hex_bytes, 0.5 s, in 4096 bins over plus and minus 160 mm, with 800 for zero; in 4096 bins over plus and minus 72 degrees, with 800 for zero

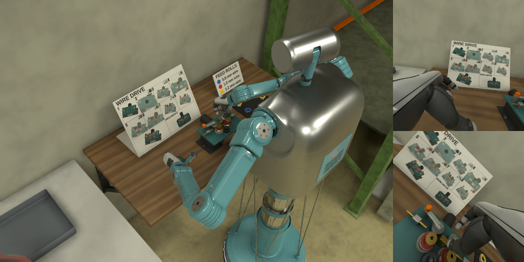R 117 1322 1338, 0 100 0, -67 0 74, 17, tips 15 25 125, 15 69 125, 6 44 74. L -76 1304 1056, 34 67 66, 89 0 -46, 54, tips 15 0 125, 15 -94 125, 6 -43 74. Base. Camera 1461, 0 73 68, 100 0 0

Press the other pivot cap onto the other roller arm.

2726AA81B800800800D498008008008008008008008008008008008008008008006ED800800800800800800800800800800800800
